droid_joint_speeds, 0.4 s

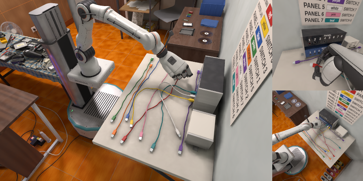R joints 8 18 92 4 28 23, 796 -27 49, 30 42 -86, 81 -58 0, 0, tips 25 52 154, 27 81 157, 9 64 89, -14 60 79, -31 60 73. Torso joints 309. Base. Camera 835 -800 698, -29 62 -73, 93 37 -5

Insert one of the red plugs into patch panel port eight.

[-0.16, -0.18, 0.07, -1.36, 0.26, 1.65, 1.00, 0.000, 0.000, 0.000, 0.000, 0.000, 0.000, 0.000, 0.000, 0.000, 0.000, 0.000, 0.000, 0.000, 0.000, 0.000, 0.000, 0.000, 0.000, 0.000]
